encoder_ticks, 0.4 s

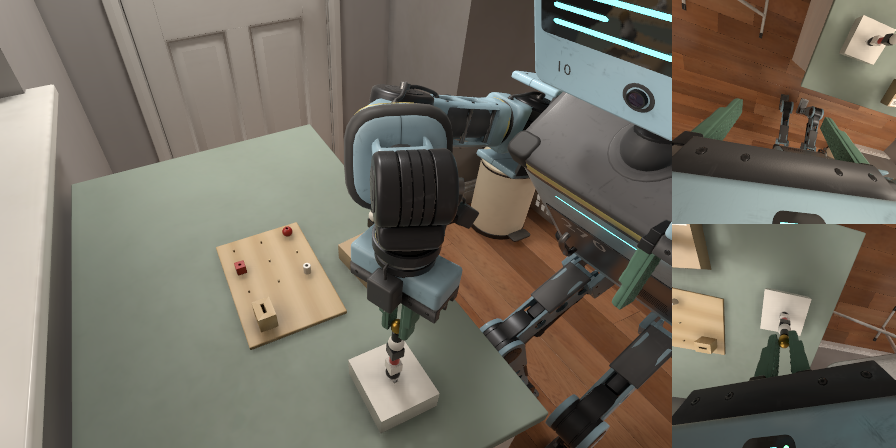R joints 145 4 -81 63 -78 107 -138, 571 0 162, 0 0 -100, -35 94 0, 15. L joints 166 42 -82 100 127 -115 69, 420 206 278, 0 0 -100, 0 -100 0, 110. Torso joints 232. Base. Camera 778 251 617, -34 -66 -67, -88 48 -3
3703,2092,1126,2768,1161,3266,481,15,3936,2521,1114,3187,3498,737,2837,110,232,0,0,2048

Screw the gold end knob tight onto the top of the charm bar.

3709,2094,1115,2768,1172,3259,741,0,3936,2521,1114,3187,3498,737,2837,110,232,0,0,2048
